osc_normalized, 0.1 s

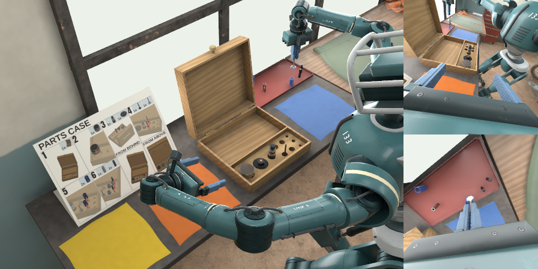R 425 -517 933, 0 -1 -100, -69 -72 0, 4. L 469 245 981, -38 -85 -37, -91 41 0, 110. Base. Camera 99 956 1907, 34 -63 -69, -90 -43 -5

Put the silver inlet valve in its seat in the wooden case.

[-0.036, 0.117, 0.004, 0.001, -0.013, 0.041, 1.00, 0.000, 0.000, 0.000, 0.000, 0.000, 0.000, -1.00, 0.000, 0.000, 0.000]
